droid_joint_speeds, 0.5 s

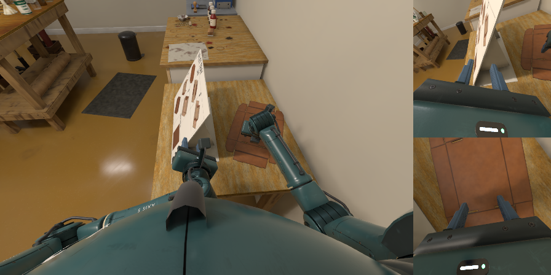R joints 22 12 -19 85 -2 -80 42, 559 -247 43, 45 -21 -87, -41 -91 0, 65. L joints 25 13 -73 113 -40 -91 43, 437 13 174, 93 8 -35, -10 -87 -48, 38. Torso joints 462. Base. Head -5 50. Camera 106 -6 605, 64 -5 -77, -8 -100 0

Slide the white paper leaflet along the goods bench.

[0.00, 0.00, 0.00, 0.00, 0.00, 0.00, 0.00, 0.41, 0.06, -0.09, -0.09, -0.22, -0.19, 0.00, 0.13, 0.54, -0.001, 0.000, 0.000, 0.000, 0.00, 0.00]
